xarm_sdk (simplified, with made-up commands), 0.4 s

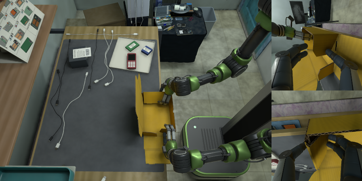R 494 -102 835, 35 4 -94, -3 100 3, 42, tips 0 -24 144, 12 37 144, -12 33 146. L 478 114 864, 9 -93 -36, 17 37 -91, 48, tips 0 33 145, 12 -32 146, -12 -32 146. Base. Camera 623 476 1890, 1 -51 -86, -100 -1 -1
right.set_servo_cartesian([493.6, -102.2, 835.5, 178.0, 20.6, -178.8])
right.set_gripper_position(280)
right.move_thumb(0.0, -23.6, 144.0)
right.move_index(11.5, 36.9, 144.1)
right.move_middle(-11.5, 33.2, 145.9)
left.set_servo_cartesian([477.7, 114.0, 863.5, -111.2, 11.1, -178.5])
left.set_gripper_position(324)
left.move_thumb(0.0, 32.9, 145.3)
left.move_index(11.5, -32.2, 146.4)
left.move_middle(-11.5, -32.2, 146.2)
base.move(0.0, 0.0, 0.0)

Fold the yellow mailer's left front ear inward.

right.set_servo_cartesian([494.6, -107.7, 821.6, 180.0, 20.1, -178.9])
right.set_gripper_position(182)
right.move_thumb(0.0, -23.8, 144.0)
right.move_index(11.5, 29.4, 145.4)
right.move_middle(-11.5, 24.7, 145.7)
left.set_servo_cartesian([480.6, 123.0, 863.4, -111.0, 10.8, -178.6])
left.set_gripper_position(330)
left.move_thumb(0.0, 33.2, 145.3)
left.move_index(11.5, -33.2, 146.5)
left.move_middle(-11.5, -32.1, 146.3)
base.move(-0.1, 0.0, 0.0)
